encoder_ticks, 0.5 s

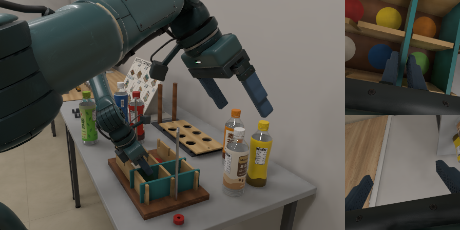R joints 108 73 -90 111 -108 84 -143, 503 -392 1117, 54 -19 -82, 5 98 -19, 110. L joints 84 2 -118 90 -130 67 107, 473 -41 812, 50 1 -87, 1 -100 0, 16. Torso joints 404. Base. Camera 178 -758 1262, 44 83 -33, 89 -46 2
3275,2884,1021,3315,814,3008,420,110,3002,2069,702,3075,571,2810,3267,16,404,0,0,2048

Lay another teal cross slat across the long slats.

3275,2884,1021,3315,814,3008,420,110,3136,2108,786,3174,698,2882,3224,16,404,0,0,2048
